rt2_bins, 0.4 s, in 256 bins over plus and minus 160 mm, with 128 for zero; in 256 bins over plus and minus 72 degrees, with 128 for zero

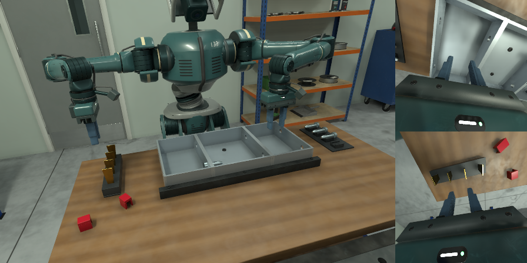R 378 -413 161, 0 -1 -100, 100 0 0, 30. L 406 191 117, 0 0 -100, 7 -100 0, 38. Base. Camera 1100 -258 489, -87 20 -44, 25 97 -5

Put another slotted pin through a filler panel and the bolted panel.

0 128 128 128 128 128 128 186 113 205 128 127 127 181 167 128 128 128
